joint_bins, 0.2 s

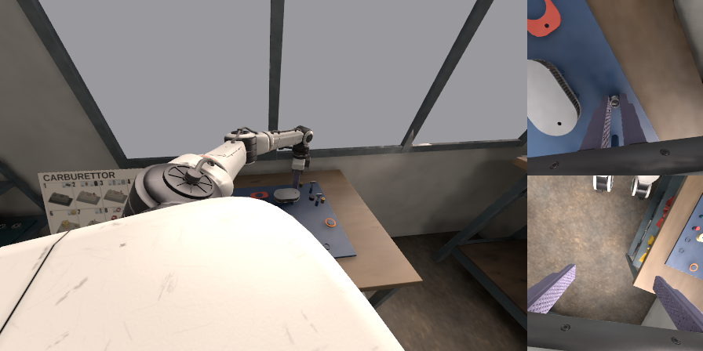R joints 132 5 -104 69 132 -97 61, 441 5 423, 0 0 -100, 0 100 0, 128. L joints 56 62 -58 45 78 -80 -54, 460 626 30, 0 0 -100, 56 83 0, 16. Torso joints 384. Base. Head 70 38. Camera 100 81 586, 27 74 -61, 94 -34 0

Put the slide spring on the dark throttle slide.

128 128 128 128 128 128 128 255 128 128 128 128 128 128 128 26 128 128 128 128 128 128
